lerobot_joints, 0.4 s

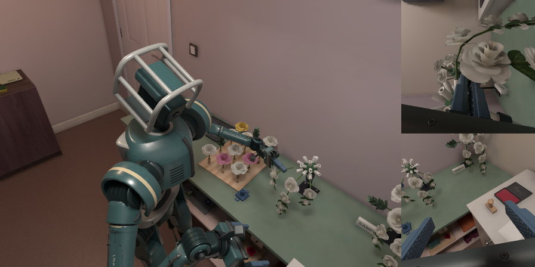R joints 24 48 -4 136 69 -75 6, 438 -176 412, 63 59 -51, 68 -73 0, 110. L joints -17 47 9 91 -35 41 -27, 468 384 220, 82 -57 -4, 11 23 -97, 4. Torso joints 484. Base. Camera 451 -627 1147, -31 73 -61, 92 40 2
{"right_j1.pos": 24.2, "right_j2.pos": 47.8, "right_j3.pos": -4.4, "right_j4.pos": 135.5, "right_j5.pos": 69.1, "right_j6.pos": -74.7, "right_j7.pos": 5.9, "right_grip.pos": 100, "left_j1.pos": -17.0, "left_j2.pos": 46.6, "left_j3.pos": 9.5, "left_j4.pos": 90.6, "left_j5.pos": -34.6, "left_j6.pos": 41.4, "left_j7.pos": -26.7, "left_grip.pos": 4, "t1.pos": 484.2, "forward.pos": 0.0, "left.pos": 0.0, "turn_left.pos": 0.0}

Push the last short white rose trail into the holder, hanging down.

{"right_j1.pos": 24.2, "right_j2.pos": 47.8, "right_j3.pos": -4.4, "right_j4.pos": 135.5, "right_j5.pos": 69.1, "right_j6.pos": -74.7, "right_j7.pos": 5.9, "right_grip.pos": 100, "left_j1.pos": -13.7, "left_j2.pos": 45.8, "left_j3.pos": 5.9, "left_j4.pos": 90.7, "left_j5.pos": -36.0, "left_j6.pos": 38.9, "left_j7.pos": -26.3, "left_grip.pos": 0, "t1.pos": 484.2, "forward.pos": 0.0, "left.pos": 0.0, "turn_left.pos": 0.0}
